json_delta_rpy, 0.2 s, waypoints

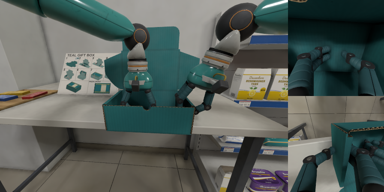R 504 -95 43, 14 28 -95, -5 96 28, 3, tips 0 -9 143, 12 12 145, -12 11 146. L 524 55 19, 1 -1 -100, 0 100 -1, 26, tips 0 21 144, 12 -21 145, -12 -22 145. Base. Head 5 18. Camera 195 8 191, 95 9 -30, 9 -100 0

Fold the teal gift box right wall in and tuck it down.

{"right": {"position": {"x": 1.0, "y": 0.5, "z": 1.5}, "rotation": {"roll": -0.8, "pitch": -0.1, "yaw": -0.3}, "grip": 0.00, "thumb": {"thumb_x": 0.0, "thumb_y": 22.0, "thumb_z": -12.0}, "index": {"index_x": 0.0, "index_y": -17.0, "index_z": -7.5}, "middle": {"middle_x": 0.0, "middle_y": -20.5, "middle_z": -10.5}}, "left": {"position": {"x": -0.7, "y": 4.5, "z": -10.6}, "rotation": {"roll": 0.8, "pitch": 0.4, "yaw": 0.1}, "grip": 0.27, "thumb": {"thumb_x": 0.0, "thumb_y": 4.4, "thumb_z": 1.6}, "index": {"index_x": 0.0, "index_y": -3.3, "index_z": 1.0}, "middle": {"middle_x": 0.0, "middle_y": -3.6, "middle_z": 1.8}}, "base": {"forward": -0.1, "left": 0.1, "turn_left": 0.0}}
